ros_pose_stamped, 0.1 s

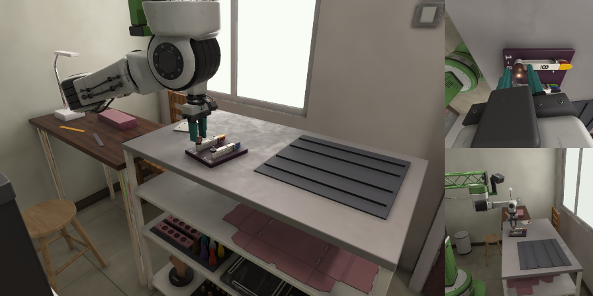R 595 226 920, 0 0 -100, 100 -1 0, 34. Base. Camera -81 -412 1321, 71 56 -44, 61 -79 -1
pose: {position: {x: 0.5952, y: 0.2264, z: 0.9195}, orientation: {x: -0.712, y: -0.703, z: 0.000, w: 0.001}}
gripper: {position: 0.0339}
base: {forward: 0.0000, left: 0.0000, turn_left: 0.000}

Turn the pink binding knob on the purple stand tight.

pose: {position: {x: 0.5955, y: 0.2267, z: 0.9195}, orientation: {x: -0.502, y: -0.865, z: 0.000, w: 0.001}}
base: {forward: -0.0001, left: 0.0000, turn_left: 0.000}
